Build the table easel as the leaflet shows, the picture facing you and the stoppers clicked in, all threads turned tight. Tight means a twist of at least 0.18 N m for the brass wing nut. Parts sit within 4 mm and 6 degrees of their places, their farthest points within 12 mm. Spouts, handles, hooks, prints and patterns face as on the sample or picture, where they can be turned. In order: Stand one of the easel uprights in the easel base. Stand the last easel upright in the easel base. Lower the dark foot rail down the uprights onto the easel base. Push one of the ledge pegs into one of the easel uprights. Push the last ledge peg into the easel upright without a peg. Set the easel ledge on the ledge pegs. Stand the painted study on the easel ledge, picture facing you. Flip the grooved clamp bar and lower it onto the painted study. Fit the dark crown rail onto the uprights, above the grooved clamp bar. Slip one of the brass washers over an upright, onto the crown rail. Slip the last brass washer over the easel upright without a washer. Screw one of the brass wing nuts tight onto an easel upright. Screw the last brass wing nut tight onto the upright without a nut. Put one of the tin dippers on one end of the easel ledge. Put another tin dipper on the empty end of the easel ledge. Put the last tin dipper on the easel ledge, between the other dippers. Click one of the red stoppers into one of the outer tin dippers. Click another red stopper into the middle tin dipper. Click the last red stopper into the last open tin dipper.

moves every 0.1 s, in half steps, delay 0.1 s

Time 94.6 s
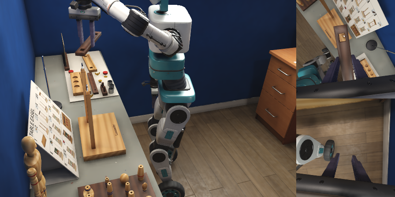C533 R520813713500600500494500600042e554682738 L438628558499600500401500512039e492585517

B500500565
B500500561
L499500502 B500500557
B500500553
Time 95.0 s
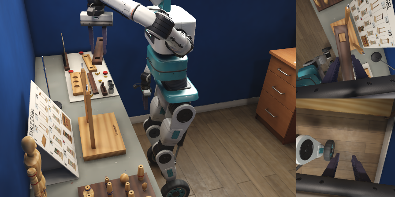C533 R506813707500600500477500597042e531682738 L452628541500600500400500494039e516585509

B500500549
B500500545
L500498500 B500500541
B500500536
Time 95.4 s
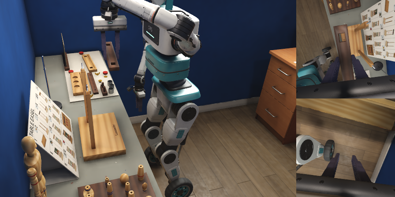C533 R493813700500600500460500592042e515682735 L468628527500600500403500477039e534585506

B500500531
L499500502 B500500526
B500500521
B500500516
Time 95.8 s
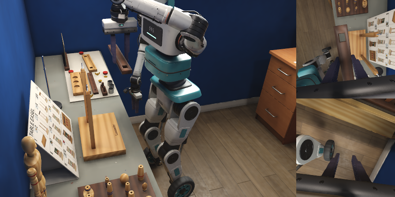C533 R487813695500600500452500588042e504682732 L478628520500600500405500469039e546585506

R502500501 L499498502500502500500 B500500511
B500500506
hold
L500500500
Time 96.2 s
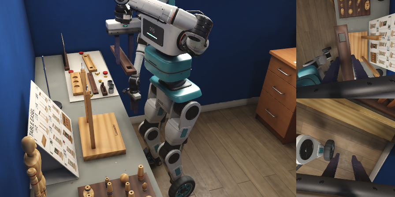C533 R485813693500600500450500586042e501682730 L481628519500600500406500467039e551585506

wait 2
L495506504500502500500
L486514509500504500500
L478524513500506500500
L474530515501506498500
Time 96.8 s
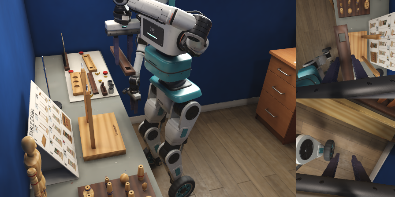C533 R485813693500600500450500586042e501681730 L479629520500600500405500468039e549585507

L475526514500506500500
L483518510502504501500
L492508507
hold
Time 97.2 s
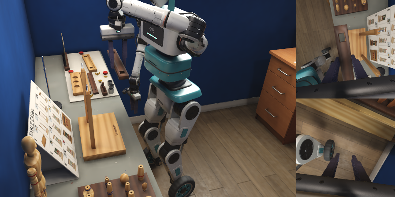C533 R485813693500600500450500586042e501681730 L474635522500600500404500472039e545587507

hold
hold
L492500497
L482500491
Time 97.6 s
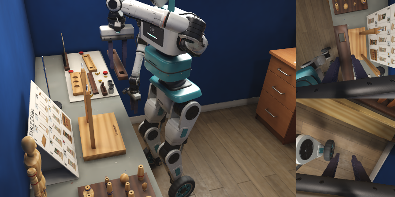C533 R485813693500600500450500586042e501681730 L474635523500600500404500472039e545587507

L464500488498500499500
L449500485
L437500481
L429500478497502500500
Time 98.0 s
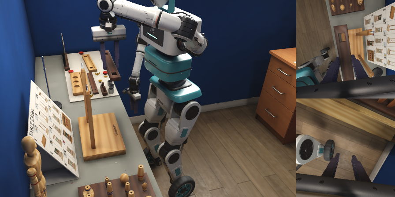C533 R485813693500600500450500586042e501681730 L465635520501600500404501472039e538587509

L427502478
L428502477e432504542
L432506477
L440512480
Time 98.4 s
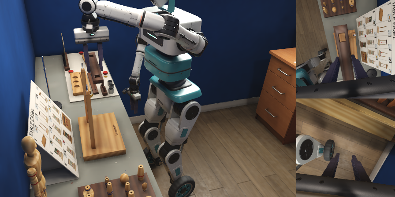C533 R485813693500600500450500586042e501681730 L449636515501600500404501473039e522588517

L456524485
L473532490496500502500
L488538496
L497538500
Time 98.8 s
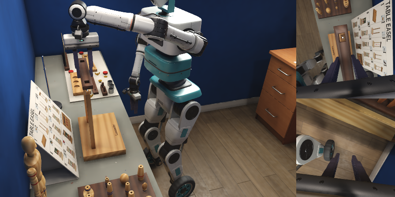C533 R485813693500600500450500586042e501681730 L440642512501600498404500473039e512592523

L500532500
L500524500
L500514500
L500506500
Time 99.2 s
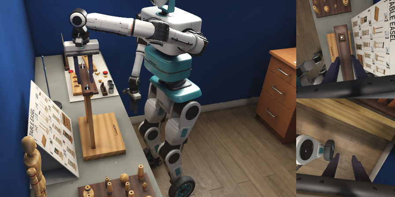C533 R485813693500600500450500586042e501681730 L440648512501600498404500473039e513595520

hold
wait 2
L500502500
L500508500
L500516500
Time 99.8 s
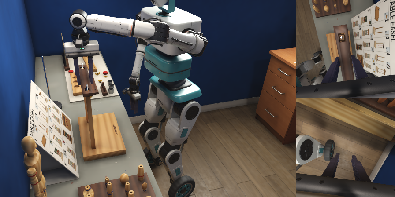C533 R485813693500600500450500586042e501681730 L440649512500600498404500473039e514595520

L501524498
L503534500
L502546501
L500558500
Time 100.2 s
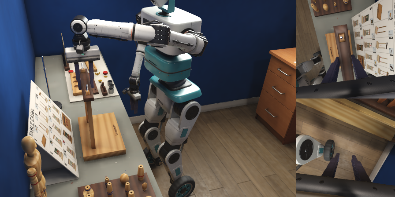C533 R485813693500600500450500586042e501681730 L441656512500600498404500473039e515597518

L502566501
L502572501
L502578501e501526488
L501582498
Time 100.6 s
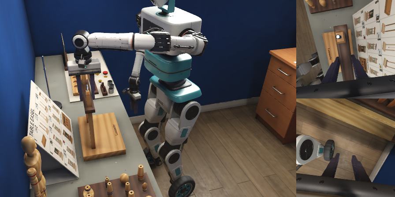C533 R485813693500600500450500586042e501681730 L441671512501600498404500473039e515603514

L500582500
L500584500
L500586500
L500584500
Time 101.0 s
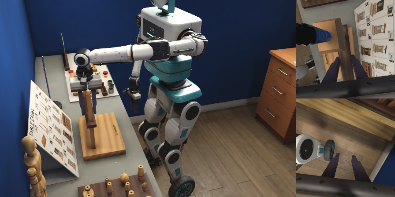C533 R485813693500600500450500586042e501682730 L441690512501600498404500473039e515610512

L501584498
L501582498
L501580498
L501572498
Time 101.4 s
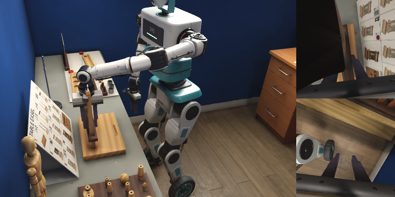C533 R485813693500600500450500586042e501682730 L441709512500600498404500473039e513620511

L501560498e490528507
L501542498501500498500e491518508
L501528498
L501518498
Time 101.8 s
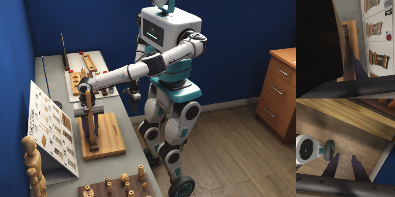C533 R485813693500600500450500586042e501682730 L441721512501600499404500473039e511627513

L501508498
L501504498
hold
hold
L501504498500500500511
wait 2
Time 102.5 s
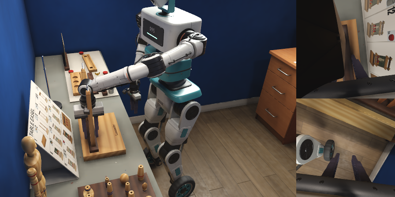C533 R485813693500600500450500586042e501682730 L441722512500600499404500473039e511628513

hold
hold
hold
L500496500
L500488500
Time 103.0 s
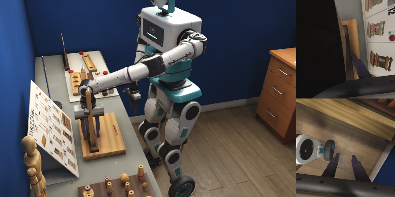C533 R485813693500600500450500586042e501682730 L441723512500600499404500473050e511628513

L504476501
L512464504
L526462509
L543466512
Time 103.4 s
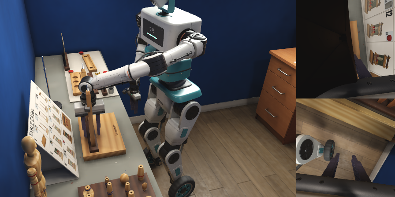C533 R485813693500600500450500586042e501681730 L442718512500600499404500473050e513625511

L558476516
L569484518
L571488525
L569490531503500500500
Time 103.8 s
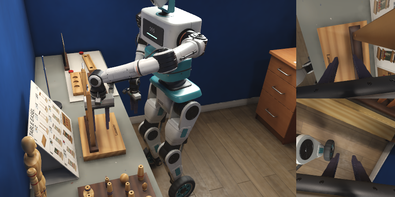C533 R485813693500600500450500586042e501681730 L454712516500600498404499473050e524618504

L558494546507504498500e536482485
L544496565510508497500
L532498585514510498477
L524498599517512500500
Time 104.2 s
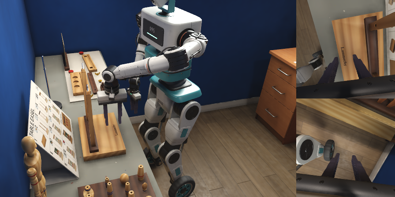C533 R485813693500600500450500586042e501681730 L467710526500600502403501476050e532614500

L515500608518512499500
L507500612518514499500
L500500612520514500500e465510517
L491500610520514500500e460510520
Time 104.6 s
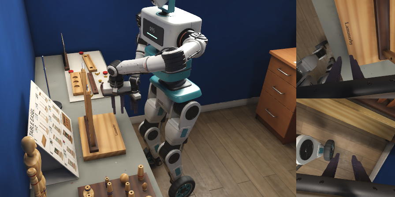C533 R485813693500600500450500586042e501681730 L470710549501599515401503486027e529616502

L485500608520514500500
L478500608519514501500
L475500608519514501500
L473498607520514500500
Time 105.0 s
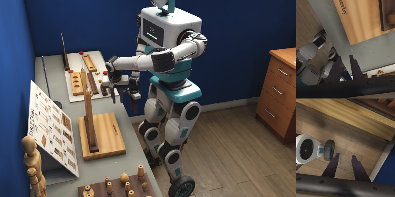C533 R485813693500600500450500586042e501682730 L467710574503596529400504497027e518620508

L466498604520512500500
L459498599519512501500e448530551
L450500595519514501500e451532556
L442500592520514503500
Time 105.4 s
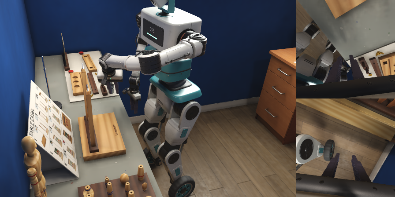C533 R485813693500600500450500586042e501682730 L460710597507591542400504508027e506627518

L443500584519512501500
L448500574516510502500
L458500556510508503500
L473500537508504503500
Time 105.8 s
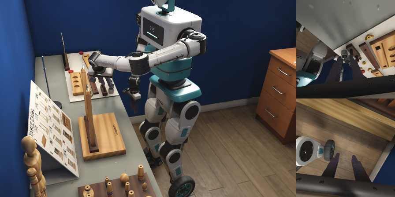C533 R485813693500600500450500586042e501681729 L447710616512584553402502518027e496636533

L486500519504502501500
hold
hold
hold
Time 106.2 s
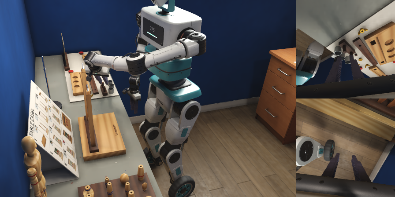C533 R485813693500600500450500586042e501681729 L443710621513582556402501521027e493639539

hold
hold
L500504500
L500512500502500501500
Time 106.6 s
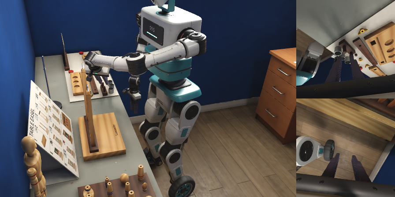C533 R485813693500600500450500586042e501681729 L443710621512582556402501521027e493639538

L500524500
L500532500
L500534500499502502500
L500534500
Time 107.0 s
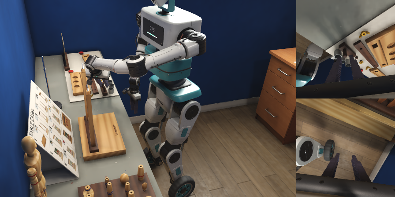C533 R485813693500600500450500586042e501681729 L443715621512582556402500521027e494642539

L500526500
L500516500
L500506500
hold
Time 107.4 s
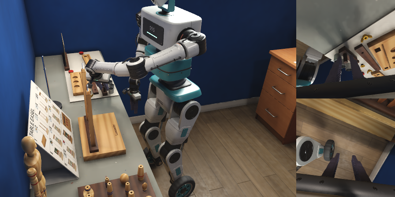C533 R485813693500600500450500586042e501681729 L443720621512582556402500522027e494645540

L500500500502500501473
hold
hold
hold
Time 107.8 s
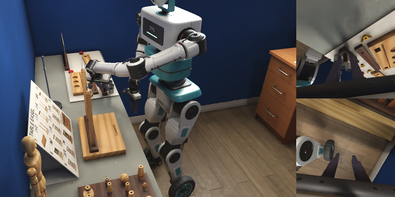C533 R485813693500600500450500586042e501681729 L443720621512582556402499522027e494645540

hold
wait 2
L500498500
L500492500
L500482500
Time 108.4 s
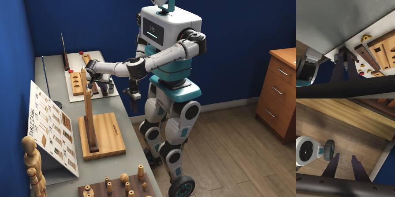C533 R485813693500600500450500586042e501681729 L444720621512582556402499522012e494645540

L501476498
L501468496499500502500
L501462488498500503500
L504466468494504508500
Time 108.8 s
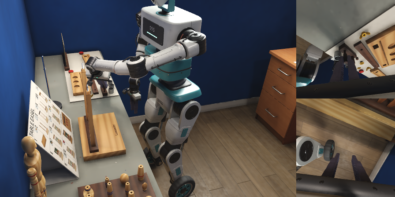C533 R485813693500600500450500586042e501681729 L444715621511582556402499522012e494642538

L508478449489506514500
L511490428485508521500
L511498414481510526500
L512502407481512529500
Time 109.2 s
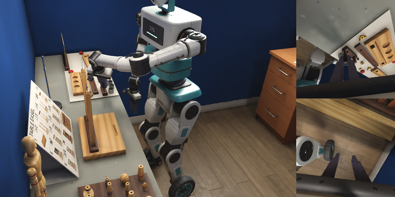C533 R485813693500600500450500586042e501681729 L445710610504587549404489526012e498634528

L511502404481512529500e548460438
L511502404480512527500
L512502407480512527500
L512502407480510527500
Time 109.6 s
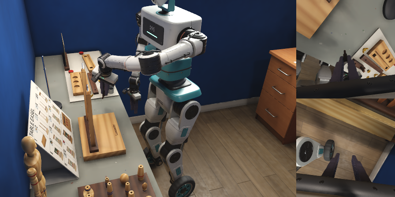C533 R485813693500600500450500586042e501681729 L448710589487592536411473537012e509626515

L511500404480510527500
L513500405480512527500
L512498407480512530500
L510498406480510530500e574490463
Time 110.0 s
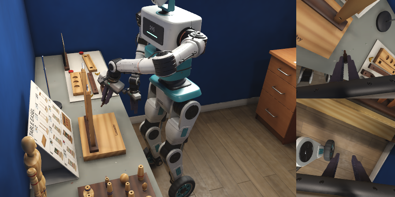C533 R485813693500600500450500586042e501681729 L451710568469592524422461549012e523622504

L510498406480510527500
L510498408480510527500
L512498407479510529500
L512500407480510530500
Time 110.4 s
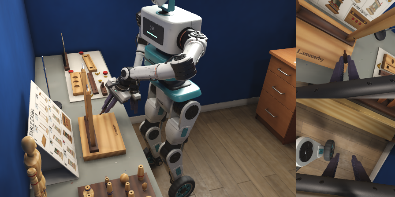C533 R485813693500600500450500586042e501681729 L453709547450586513436454562012e542622496

L512502407481512529500
L510502408481510529500
L510504408480510530500
L510504408479510529500e584536505
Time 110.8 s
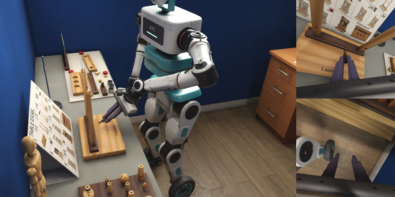C533 R485813693500600500450500586042e501681729 L456710526433574506453451573012e562627493

L512502409479510529500e576544511
L511502418483508527500e565540513
L512502429486508522500e549534514
L508500449488506516500e532526511
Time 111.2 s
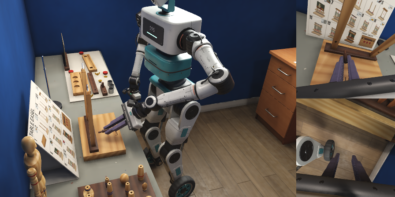C533 R485813693500600500450500586042e501681730 L459710507419558502470455584012e578635495

L505500469493502510500
L501500488
hold
hold
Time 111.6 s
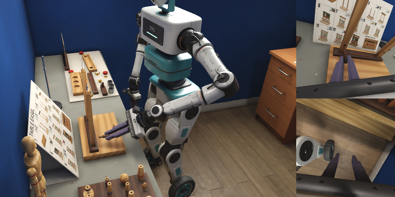C533 R485813693500600500450500586042e501681730 L460711499415552501476457587012e583638496

L500500500
hold
L498498499
L496496499
L493494500
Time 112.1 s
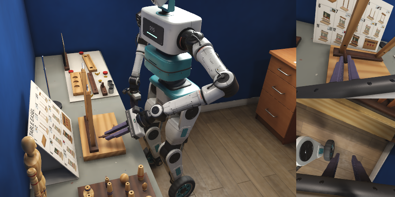C533 R485813693500600500450500586042e501681729 L460710499415552501475457587012e583638496

L490492497
L486492495
L484494495
L481498496e487506498
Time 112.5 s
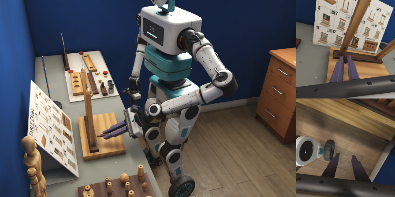C533 R485813693500600500450500586042e501681729 L458709498415552501475457587012e581637496

L481500496
L482500497
L481498496
L481500496
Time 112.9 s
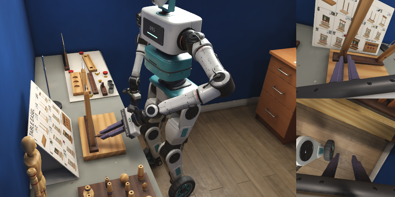C533 R485813693500600500450500586042e501681730 L454708498415552501475457587012e578637495

L487500498499500502500
hold
hold
hold
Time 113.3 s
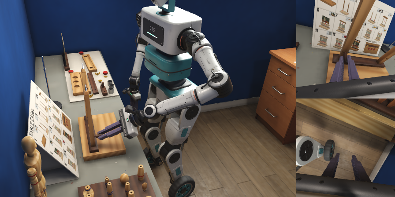C533 R485813693500600500450500586042e501681730 L453708497415552501475458587012e577638495

L496500499
Le503510502
L497500500500500500514
hold
hold
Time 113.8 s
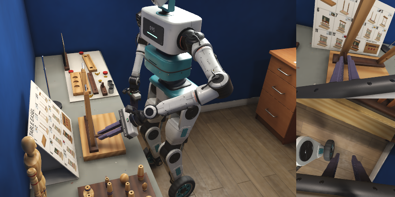C533 R485813693500600500450500586042e501681730 L453708497415552501475458587012e577639495

hold
hold
hold
L503500500
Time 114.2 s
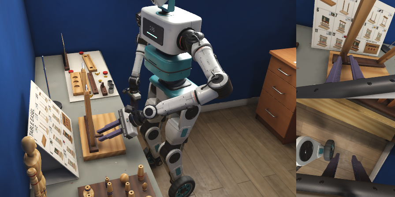C533 R485813693500600500450500586042e501681729 L452709497415552501475458587026e577639495

L509498502
L518496506
L531492508
L540488510501496498500
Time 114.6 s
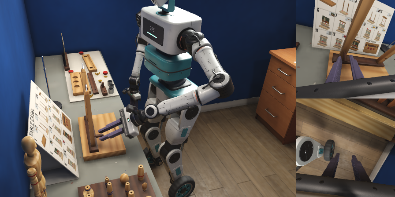C533 R485813693500600500450500586042e501681729 L454708497414552501475458587026e579639496

L536484509504490495500
L524482508504484491540
L509480504508478486540
L497480500510472483540
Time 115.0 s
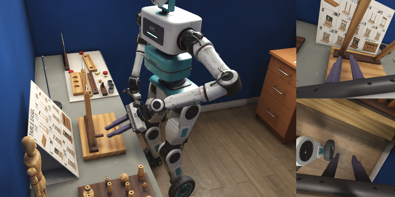C533 R485813693500600500450500586042e501681729 L462705500417555496467457584026e586637497

L492478501510470483539e476512495
L490480500510470483500
L488486499510470483500
L484490501510470483500
